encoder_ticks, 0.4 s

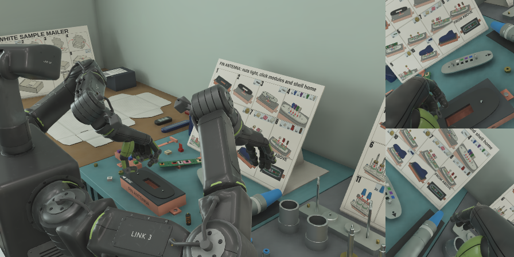R joints 108 71 -71 121 -91 89 -139, 409 -274 153, 0 1 -100, 98 18 1, 96, tips 15 -12 123, 21 106 124, 4 106 125, -13 107 122, -28 104 102. L joints 108 21 -78 137 79 -99 117, 311 1 82, -1 -15 -99, -100 1 1, 17, tips 17 -24 106, 17 -70 107, 6 -43 74, -10 -40 66, -22 -40 58. Torso joints 229. Base. Camera -173 -929 641, 53 75 -40, 80 -59 -6
3273,2861,1239,3427,1018,3058,463,96,15,-12,123,21,106,124,4,106,125,-13,107,122,-28,104,102,3281,2290,1160,3604,2946,919,3376,17,17,-24,106,17,-70,107,6,-43,74,-10,-40,66,-22,-40,58,229,0,0,2048

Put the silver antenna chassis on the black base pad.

3273,2861,1239,3427,1017,3058,463,96,15,-12,123,21,106,124,4,106,125,-13,107,122,-28,104,102,3301,2291,1189,3581,2982,912,3355,16,17,-25,106,17,-69,107,6,-43,74,-10,-40,66,-21,-39,60,229,0,0,2048
